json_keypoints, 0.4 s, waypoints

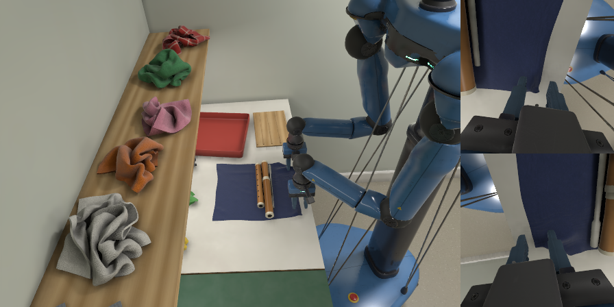R 277 -243 799, 0 0 -100, 99 -16 0, 34. L 313 -39 796, 0 0 -100, -99 17 0, 34. Base. Camera 630 750 1855, -6 -73 -68, -98 16 -8
{"right": {"points": [276.8, -243.7, 918.9, 250.6, -238.8, 798.8, 303.6, -247.6, 798.9]}, "left": {"points": [313.6, -38.1, 916.5, 286.4, -34.1, 796.6, 340.0, -43.3, 796.4]}, "base": [0.0, 0.0, 0.000]}

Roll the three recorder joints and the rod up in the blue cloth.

{"right": {"points": [274.9, -244.4, 917.3, 248.2, -239.5, 797.3, 301.2, -248.2, 797.2]}, "left": {"points": [313.2, -38.4, 916.9, 286.1, -34.0, 796.9, 339.8, -42.8, 796.8]}}
